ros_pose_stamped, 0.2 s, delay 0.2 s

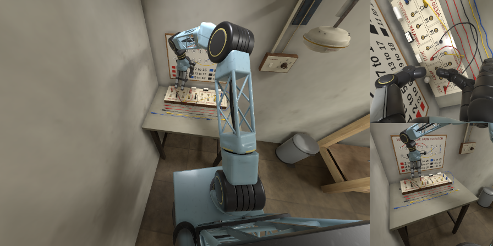R 865 64 202, 1 -29 -96, -72 66 -21, 20, tips 0 -23 158, 30 122 159, 0 20 160, -30 125 157. Base. Camera 11 194 787, 58 -7 -81, -12 -99 0
pose: {position: {x: 0.8652, y: 0.0641, z: 0.2018}, orientation: {x: 0.387, y: -0.910, z: 0.136, w: 0.053}}
gripper: {position: 0.0204}
thumb: {thumb_x: 0.0000, thumb_y: -0.0232, thumb_z: 0.1581}
index: {index_x: 0.0303, index_y: 0.1221, index_z: 0.1593}
middle: {middle_x: 0.0000, middle_y: 0.0205, middle_z: 0.1603}
ring: {ring_x: -0.0303, ring_y: 0.1246, ring_z: 0.1571}
base: {forward: 0.0000, left: 0.0000, turn_left: 0.000}

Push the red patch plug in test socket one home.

pose: {position: {x: 0.8933, y: 0.1373, z: 0.1896}, orientation: {x: 0.685, y: -0.714, z: 0.116, w: 0.087}}
gripper: {position: 0.0199}
thumb: {thumb_x: 0.0000, thumb_y: -0.0227, thumb_z: 0.1581}
index: {index_x: 0.0303, index_y: 0.1259, index_z: 0.1555}
middle: {middle_x: 0.0000, middle_y: 0.0209, middle_z: 0.1604}
ring: {ring_x: -0.0303, ring_y: 0.1250, ring_z: 0.1569}
